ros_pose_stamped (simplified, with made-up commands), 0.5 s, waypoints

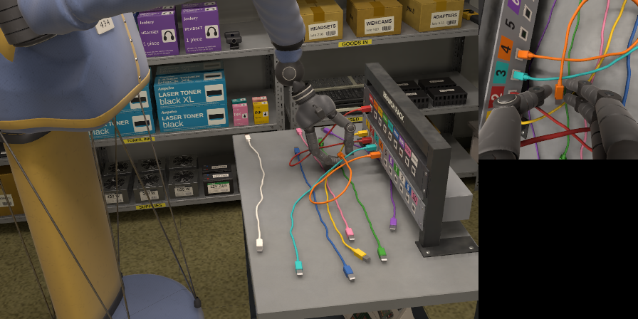R 757 18 48, 53 -11 -84, -79 -42 -44, 22, tips 0 -23 176, 15 22 178, -15 22 178. Base. Camera 882 -1336 802, -25 83 -49, 96 25 -7
pose: {position: {x: 0.7567, y: 0.0180, z: 0.0481}, orientation: {x: -0.801, y: 0.527, z: -0.262, w: 0.105}}
gripper: {position: 0.0221}
thumb: {thumb_x: 0.0000, thumb_y: -0.0231, thumb_z: 0.1764}
index: {index_x: 0.0152, index_y: 0.0216, index_z: 0.1781}
middle: {middle_x: -0.0152, middle_y: 0.0215, middle_z: 0.1779}
base: {forward: 0.0000, left: 0.0000, turn_left: 0.000}

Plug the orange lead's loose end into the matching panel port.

pose: {position: {x: 0.7561, y: 0.0156, z: 0.0489}, orientation: {x: -0.801, y: 0.527, z: -0.263, w: 0.106}}
gripper: {position: 0.0117}
thumb: {thumb_x: 0.0000, thumb_y: -0.0181, thumb_z: 0.1764}
index: {index_x: 0.0152, index_y: 0.0166, index_z: 0.1781}
middle: {middle_x: -0.0152, middle_y: 0.0165, middle_z: 0.1779}
